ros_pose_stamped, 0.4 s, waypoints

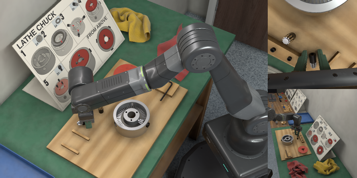R 593 -219 27, 0 0 -100, 26 97 0, 25. Camera 715 489 1147, -23 -55 -80, -92 39 -1
pose: {position: {x: 0.5932, y: -0.2188, z: 0.0270}, orientation: {x: 0.129, y: 0.992, z: -0.002, w: 0.001}}
gripper: {position: 0.0253}

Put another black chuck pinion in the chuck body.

pose: {position: {x: 0.5878, y: -0.2174, z: 0.0264}, orientation: {x: 0.129, y: 0.992, z: -0.001, w: 0.000}}
gripper: {position: 0.0003}
